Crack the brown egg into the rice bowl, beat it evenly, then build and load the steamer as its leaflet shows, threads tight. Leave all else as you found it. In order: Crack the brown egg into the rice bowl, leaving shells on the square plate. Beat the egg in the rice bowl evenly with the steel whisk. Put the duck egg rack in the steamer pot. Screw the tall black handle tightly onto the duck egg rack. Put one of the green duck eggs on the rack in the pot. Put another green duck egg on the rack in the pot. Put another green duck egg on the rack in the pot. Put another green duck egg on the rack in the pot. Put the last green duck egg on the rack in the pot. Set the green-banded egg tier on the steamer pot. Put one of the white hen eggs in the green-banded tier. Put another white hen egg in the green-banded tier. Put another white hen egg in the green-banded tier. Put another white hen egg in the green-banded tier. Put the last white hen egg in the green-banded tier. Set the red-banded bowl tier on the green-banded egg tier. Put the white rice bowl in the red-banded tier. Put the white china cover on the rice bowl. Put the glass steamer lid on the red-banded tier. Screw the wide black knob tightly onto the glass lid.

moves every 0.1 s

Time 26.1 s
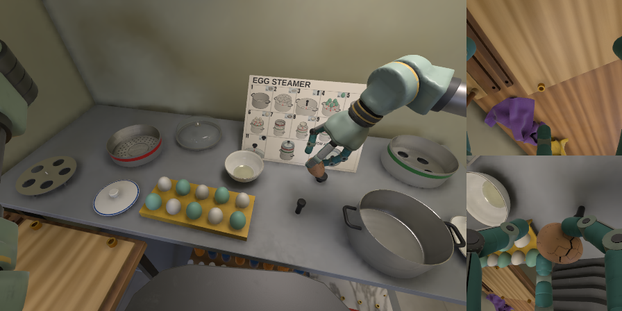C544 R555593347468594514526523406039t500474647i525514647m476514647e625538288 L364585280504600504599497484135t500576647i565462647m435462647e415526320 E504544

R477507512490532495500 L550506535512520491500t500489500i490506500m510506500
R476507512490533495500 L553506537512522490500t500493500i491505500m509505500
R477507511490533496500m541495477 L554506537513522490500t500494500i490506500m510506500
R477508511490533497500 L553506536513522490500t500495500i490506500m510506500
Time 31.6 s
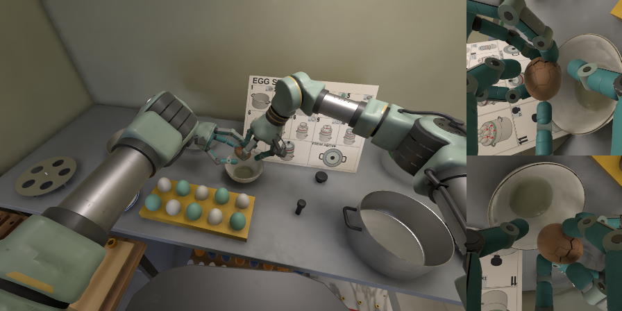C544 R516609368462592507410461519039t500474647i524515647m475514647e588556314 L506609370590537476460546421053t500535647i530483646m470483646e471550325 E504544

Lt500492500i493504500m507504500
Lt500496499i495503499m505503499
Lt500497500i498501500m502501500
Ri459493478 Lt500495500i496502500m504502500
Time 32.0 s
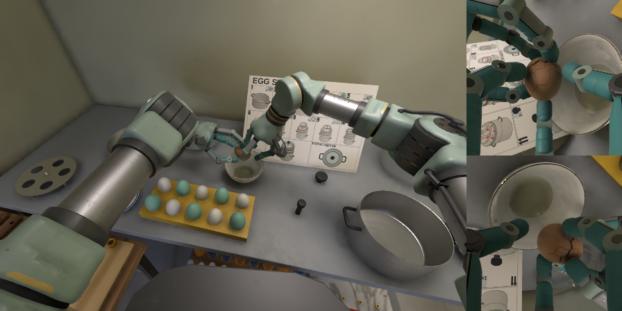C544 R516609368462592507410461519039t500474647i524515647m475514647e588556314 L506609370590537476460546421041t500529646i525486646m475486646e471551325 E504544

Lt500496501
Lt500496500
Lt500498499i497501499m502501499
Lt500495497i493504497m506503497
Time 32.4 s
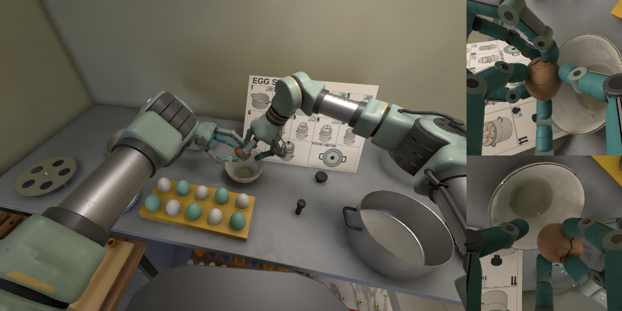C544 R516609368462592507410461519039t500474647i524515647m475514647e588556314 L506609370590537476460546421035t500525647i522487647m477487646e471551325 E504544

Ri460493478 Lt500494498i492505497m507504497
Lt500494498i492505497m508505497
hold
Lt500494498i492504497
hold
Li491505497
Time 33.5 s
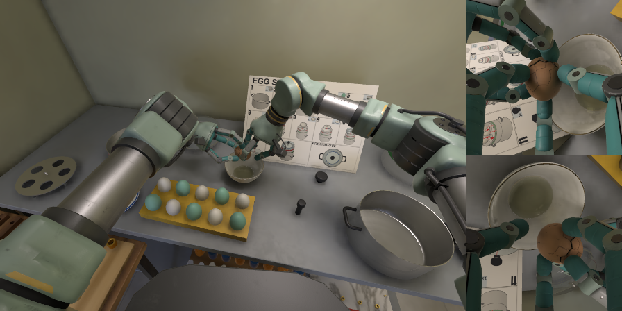C544 R516609368462592507410461519039t500474647i524514647m476514647e588556314 L506609370590537476460546421033t500524646i521488646m478488646e471551325 E504544

R502499498 L499498498t500493497
R504500497 L498497499m510505496
R505500497 L496496499t500492497i490506496
R506500497 L494495500
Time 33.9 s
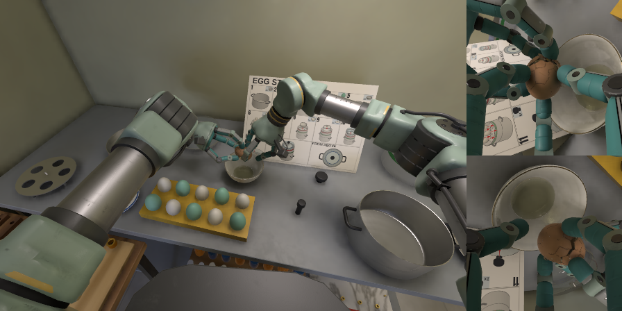C544 R517610368462592507410461519039t500474647i525514647m476515647e589556314 L506608370590537476460546421032t500523646i521488646m479487646e471550325 E504544

R506500497 L493495500m509506496
R506501497 L493495500t500492497i490506495m510506495
R507501496 L493495500
R507500496499500496500 L492495500
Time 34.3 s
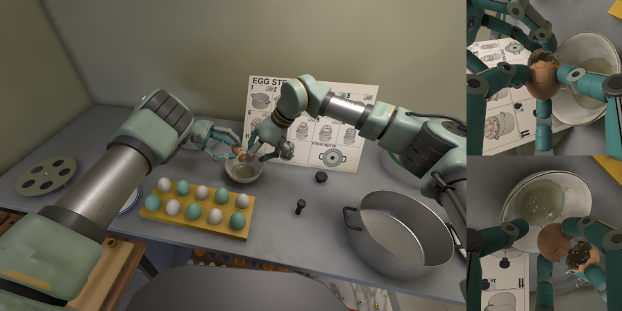C544 R519610367462592507410461519039t500474647i525514647m476515647e591556313 L503607371590537476460546421031t500523646i521489646m479488646e469550326 E504544

R506498497498500491500 L492495500
R504497498497500488500 L493494499500500501500
R502496498497500487500 L494492499501500502500
R501496498497500487500 L495492499501500504500
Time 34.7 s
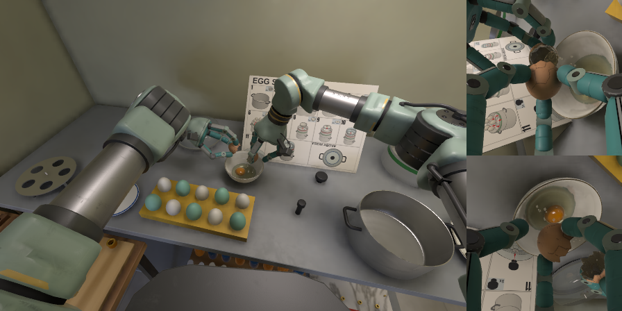C544 R521610367474597504405474520039t500474647i525514647m476515647e588552314 L501605372589538477460546421031t500523646i521489646m479488646e468548326 E504544

R501496498497500487500m540493478 L497492499501501504500
R501496498497500487500 L498493498501501504500
R501496498497500487500m540492478 L498493498501500504500
R499495498497500487500 L498493498501500504500
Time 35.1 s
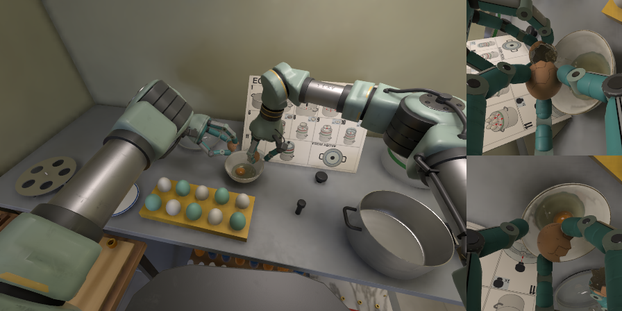C544 R522609367490599500403490520039t500474647i525514647m476515647e580546317 L500603372587543477457545422031t500523646i521489646m479488646e470546326 E504544

R499495499497500487500 L498493499501500504500
R498495499497500487500 L497493499501500504500
R497496499497500487500 L497493499501500504500
R497496499497500487500 L498493499501500504500
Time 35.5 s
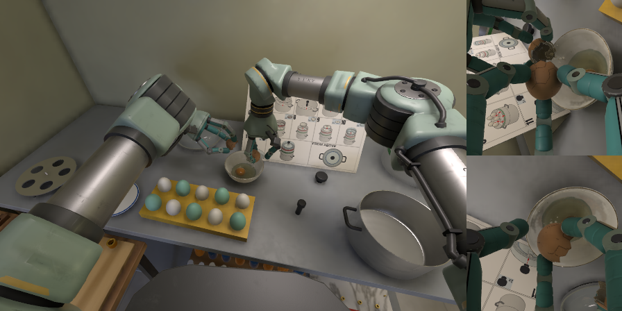C544 R522608367503600497402504521039t500474647i525514647m476515647e570541319 L499602372585547477455544422031t500523646i521489646m479488646e471543325 E504544

R497496499497500487500 L498493499501500504500
R498496500497500487500 L499494499501500504500
R497497499496500487500 L499494498501500503500
R497497499497500487500 L499494498501500503500
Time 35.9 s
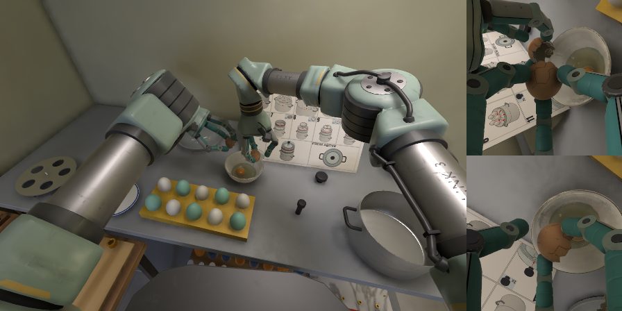C544 R522607367521597492404522520039t500474647i525514647m476515647e558539320 L499600372583551478453542423031t500523646i521489646m479488646e473541324 E504544

R496496499497500487500 L499494498501500503500
L499495499501500503500
R499498498499500495500
hold
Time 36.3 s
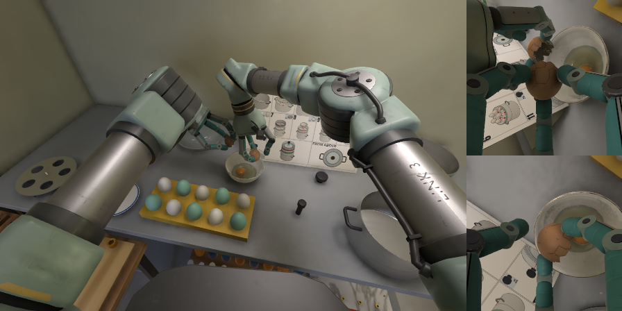C544 R521606367530595490407532519039t500474647i525514647m476515647e549538319 L498599372581554478452542423031t500523646i521489646m479488646e475539324 E504544

hold
Rm540492478
hold
hold
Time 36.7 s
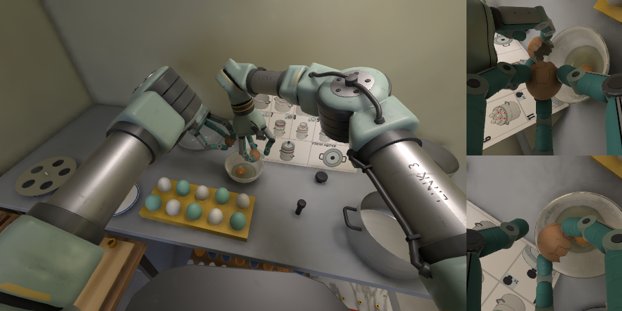C544 R521607367530595490407532519039t500474647i525514647m476515647e548538319 L498599372581554478452542423031t500523646i521489646m479488646e475539324 E504544

hold
Rm539491478 L501498498
R501499497 L502498497
hold
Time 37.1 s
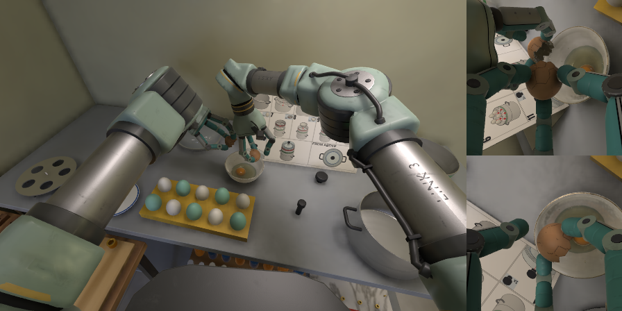C544 R521607367530595489407532519039t500474647i524514647m475514647e548538319 L499599372581554478452542423031t500523646i520489646m479488646e475539324 E504544

hold
Lt500494498i493503498m507504498
Rm540492478
hold
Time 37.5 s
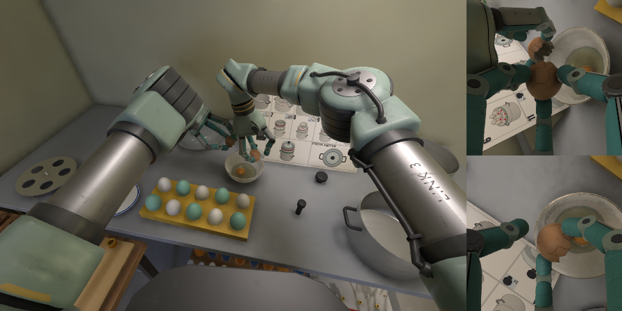C544 R521607367530595490407532519039t500474647i524514647m475514647e549538319 L499599372581554478452542423032t500523646i520488646m479487646e475539324 E504544

hold
hold
hold
Rm540493478 Lt500495499i495503498m507504498
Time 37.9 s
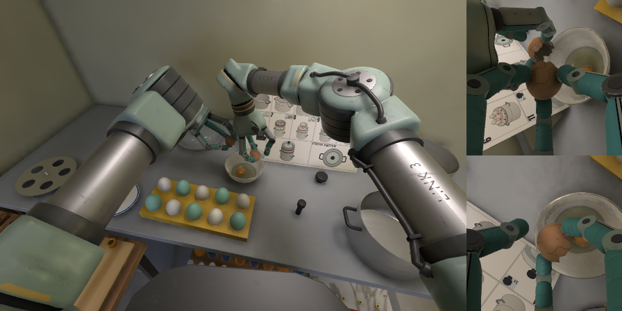C544 R521607367530595490407532519039t500474647i524514647m475514647e549538319 L499599372581554478452542423032t500523646i520488646m479487646e475539324 E504544

Lt500496499
Lm506503498
Li496502498m505503497
Lt500497499i497502499m504502498
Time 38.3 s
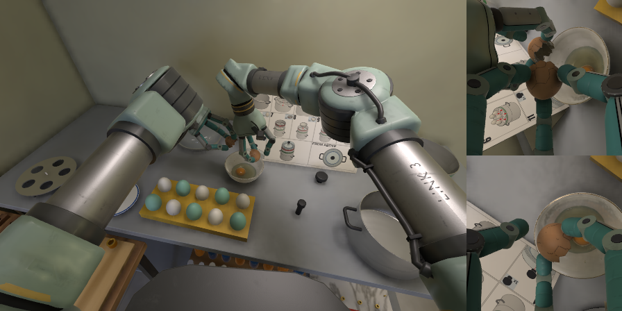C544 R521607367530595490407532519039t500474647i524514647m475514647e549538319 L499599372581554478452542423032t500524647i521488646m479487646e475539324 E504544

hold
hold
hold
hold
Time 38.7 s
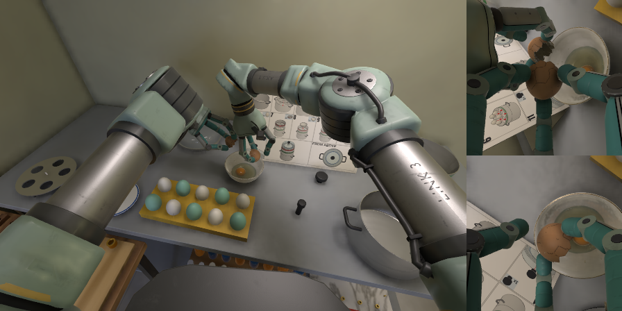C544 R521607367530595490407532519039t500474647i524514647m475514647e549538319 L499599372581554478452542423033t500524647i521488646m478487646e475539324 E504544

R515491491501500502500
R529483483501500505500
R543475477502500508500
R548473474502500509500
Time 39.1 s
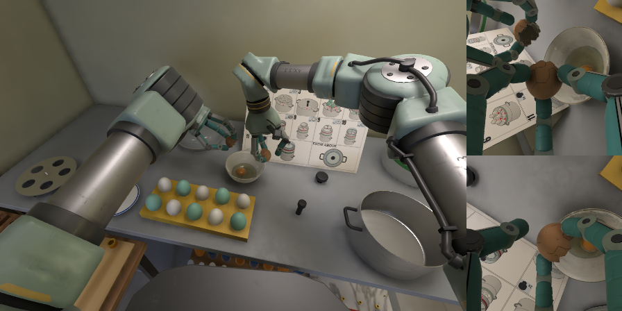C544 R531601362524597491405526520039t500474647i524514647m475514647e563533318 L499599372581554478452542423033t500524647i521488646m479487646e475539324 E504544

R549472474502500510500
R548472474502500509500
R543474476502500509500
R537478479501500507500
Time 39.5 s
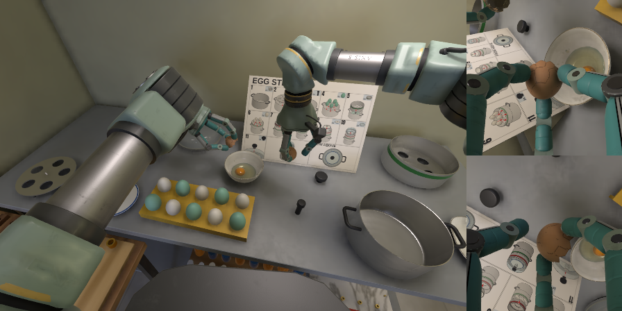C544 R545593354515599494403515520039t500474647i524514647m475514647e589527311 L499599372581554478452542423033t500524647i521488646m479487646e475539324 E504544

R523485486
R511492492500500502500
hold
hold
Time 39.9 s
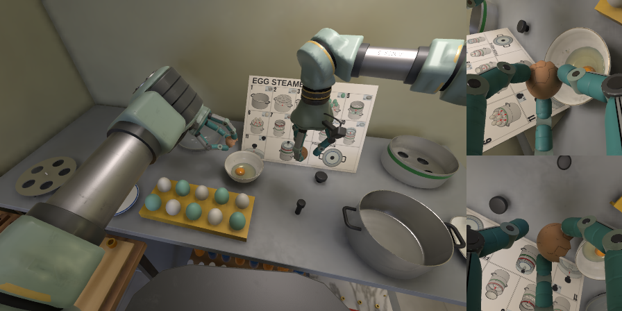C544 R551590351510599495403511520039t500474647i524514647m475514647e597526307 L499599372581554478452542423033t500524647i521488646m479487646e475539324 E504544

hold
R499499499
hold
R499499500
